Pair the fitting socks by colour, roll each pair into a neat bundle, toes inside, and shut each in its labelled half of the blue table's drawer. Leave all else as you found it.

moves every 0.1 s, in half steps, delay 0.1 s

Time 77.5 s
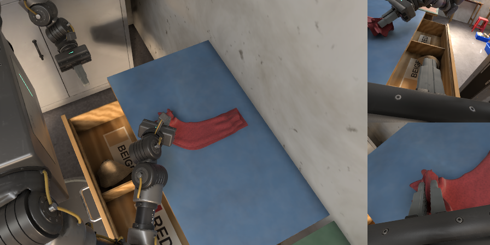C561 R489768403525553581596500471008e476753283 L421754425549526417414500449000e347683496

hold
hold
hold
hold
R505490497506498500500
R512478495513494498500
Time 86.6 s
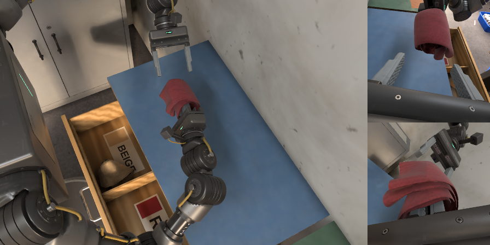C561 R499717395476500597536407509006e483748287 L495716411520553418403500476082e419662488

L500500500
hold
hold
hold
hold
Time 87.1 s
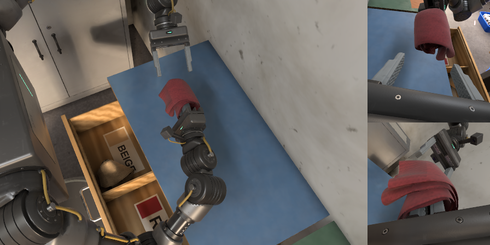C561 R499717395476500597536407509006e483748287 L495716411520553418403500476082e419662488

hold
hold
hold
hold
L502502494
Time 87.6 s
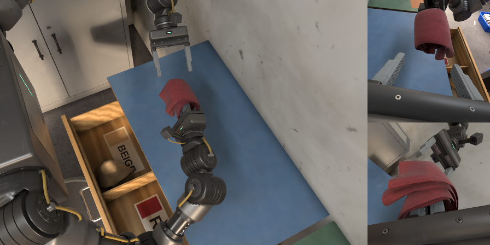C561 R499717395476500597536407509006e483748287 L495716411520553418403500476082e419662488

L502504488
L505506478
L506508468502500501500
L508510461
L509510459e524502485
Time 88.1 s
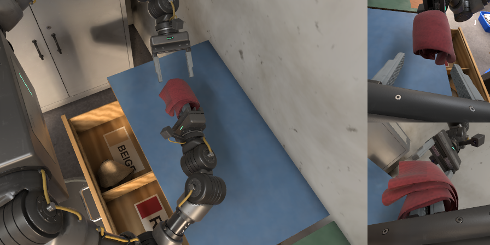C561 R499717395476500597536407509006e483748287 L497718405520554418403500476082e423663486

Re496506507 L508510461e524502485
L507508464
L506506475
L503506484
L502502492
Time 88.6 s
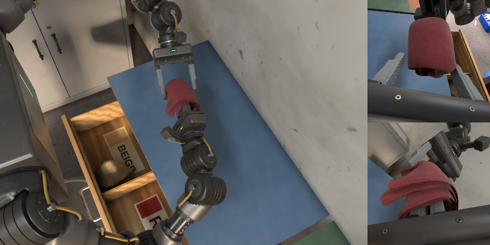C561 R499717395476500597536407509006e483749288 L499720397520554418403500476082e428664483

hold
hold
L498500499500500500460
L498500499500500500460
L500500500499500502460
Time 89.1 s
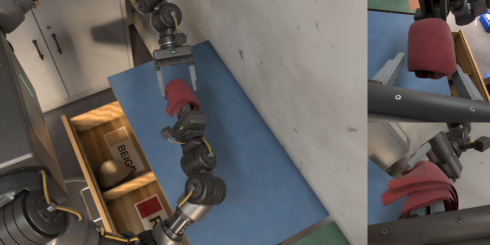C561 R499717395476500597536407509006e483749288 L499720397520554418403500476082e428664482

L500500500500500500460
L500500500500500500490
L500500500500500500490
L500500500500500500490
L500500500500500500490
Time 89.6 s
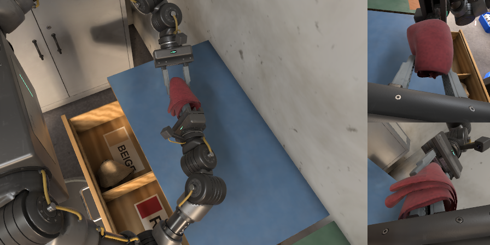C561 R499717395476500597536407509006e483749288 L499720397520554418403500476055e428664482

L498498499500500500490
L500498500500500500490
L500500500500500500490
L500500500500500500490
L500500500500500500490
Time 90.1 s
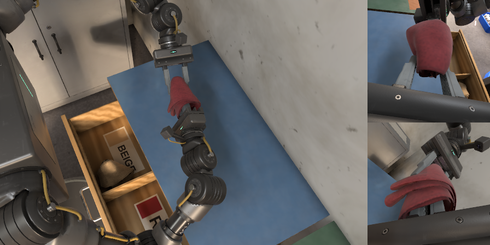C561 R499717395476500597536407509006e483749288 L499720397520553418403500476039e428664482

L500500500500500500490
L500500500500500500490
hold
L500500500501498498490
L500500500501498498490
L500500500500500500490
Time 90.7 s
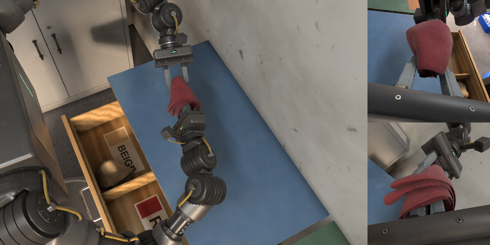C561 R499717395476501597536407509006e483749288 L499720397520553418403500476037e428665483

hold
hold
hold
hold
R498498499500500500520
hold
